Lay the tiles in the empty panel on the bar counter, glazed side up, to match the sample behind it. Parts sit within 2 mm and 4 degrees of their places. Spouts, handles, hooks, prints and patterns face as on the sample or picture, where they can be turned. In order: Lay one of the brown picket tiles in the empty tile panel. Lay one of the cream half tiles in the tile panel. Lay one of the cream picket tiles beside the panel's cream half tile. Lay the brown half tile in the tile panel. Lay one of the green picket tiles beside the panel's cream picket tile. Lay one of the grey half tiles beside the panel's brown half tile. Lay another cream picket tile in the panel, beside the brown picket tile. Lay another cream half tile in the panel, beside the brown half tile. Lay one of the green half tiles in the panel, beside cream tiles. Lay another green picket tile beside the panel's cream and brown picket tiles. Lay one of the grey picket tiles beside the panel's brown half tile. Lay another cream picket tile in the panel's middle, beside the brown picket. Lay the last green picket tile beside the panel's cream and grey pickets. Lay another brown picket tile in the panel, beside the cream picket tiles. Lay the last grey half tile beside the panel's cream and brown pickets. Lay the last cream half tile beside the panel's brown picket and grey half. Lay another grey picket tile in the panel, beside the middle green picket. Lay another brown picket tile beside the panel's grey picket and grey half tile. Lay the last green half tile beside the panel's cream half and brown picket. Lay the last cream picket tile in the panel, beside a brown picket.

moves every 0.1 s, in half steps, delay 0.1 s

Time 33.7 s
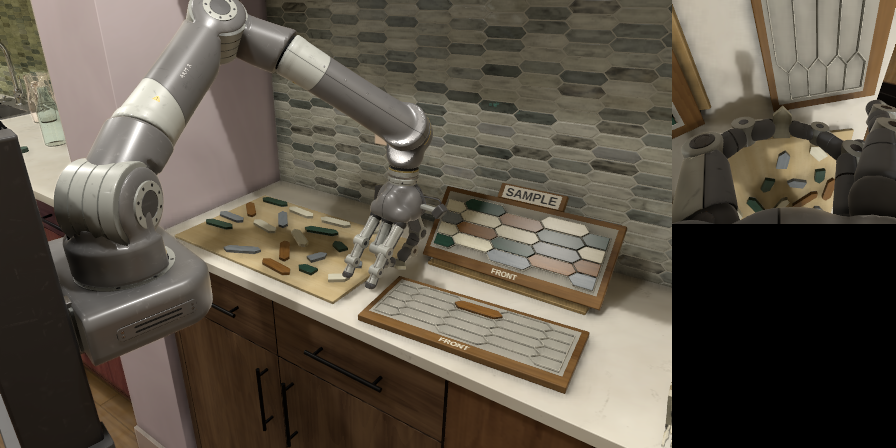C525 R525641502493599493433490426016t500477658i530611668m500516661r470611667e445523513

R512514460497486501500
R508512477498496499500
R503508492
R501506498
hold
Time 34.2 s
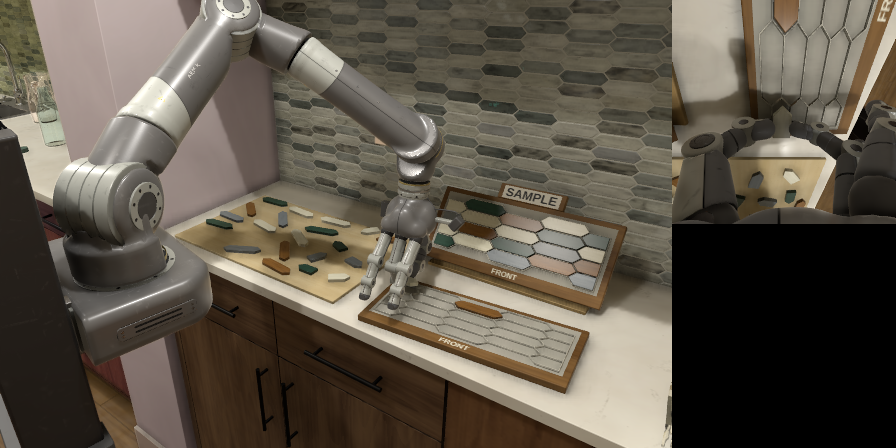C525 R529644492493599490445488418016t500477658i530611668m500516661r470611667e451522511

hold
hold
R501508498
R504516498
R504514498
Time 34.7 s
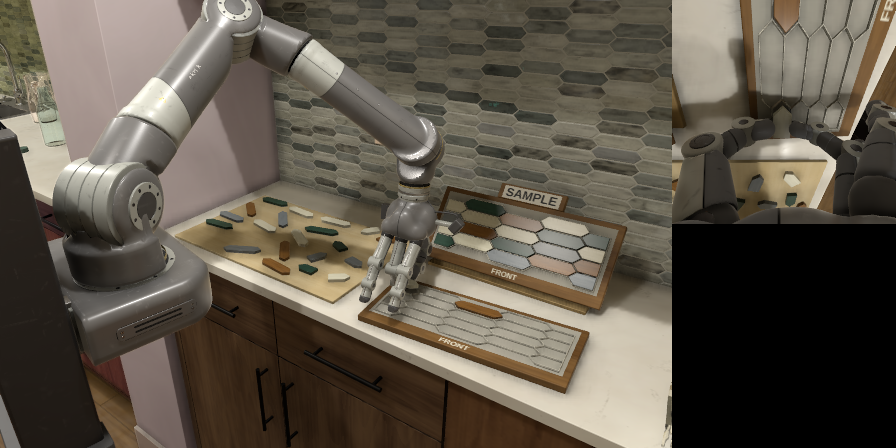C525 R529645491493599490444488418016t500477658i530611668m500516661r470611667e451523511

R500510500
R499506502
R500504500
hold
hold
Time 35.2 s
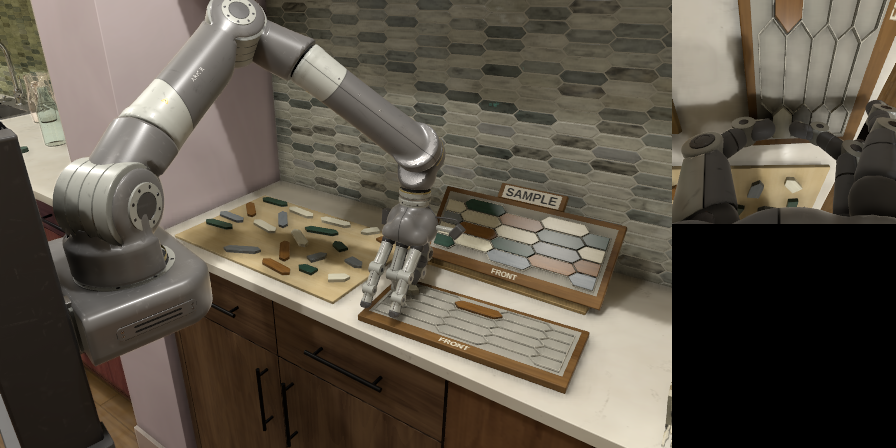C525 R529648491493599490444488418016t500477658i530611668m500516661r470611667e452525511

hold
Rt500501500m500498499
Rt500500499m500499500
R500498500t500498500m500502500
R500494500t500497500m500503500
R497488505t500495500i500501499m500506500r500501499
R493482514t500491501i500507495m500512500r500507495
R484476538t500494500i500510492r500510493
